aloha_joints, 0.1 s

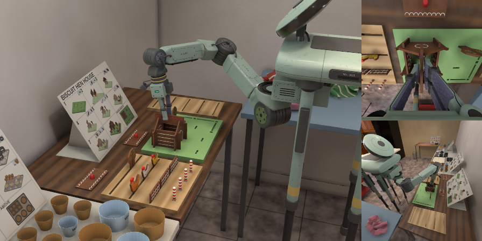R joints 43 116 -79 101 -54 100 62, 637 101 140, -17 -2 -98, 3 -100 1, 10. Torso joints 554. Base. Camera 57 1610 926, 29 -85 -45, -95 -33 1
[0.757, 2.017, -1.373, 1.771, -0.945, 1.753, 1.077, 0.08, 0.554, 0.000, 0.000, 0.000]

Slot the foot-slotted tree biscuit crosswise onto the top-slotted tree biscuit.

[0.747, 2.059, -1.333, 1.713, -0.903, 1.807, 1.065, 0.13, 0.554, 0.000, 0.000, 0.000]
